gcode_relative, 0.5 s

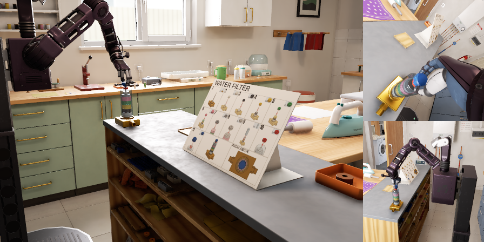R 454 -96 209, 0 -1 -100, 12 -99 1, 30, tips 13 18 105, 20 60 105, 5 61 105, -8 36 47, -18 35 43. Base. Camera -121 -1652 419, 48 84 -24, 87 -50 -1

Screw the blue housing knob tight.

G91 G1 X-0.3 Y-0.3 Z0.8 A0.0 B0.0 C-1.4 S44.8
M100 (thumb) 0.0 -19.5 2.4
M100 (index) 1.6 13.7 1.3
M100 (middle) 0.1 10.6 1.5
M100 (ring) 0.1 -1.3 1.5
M100 (little) -0.3 -1.0 1.0
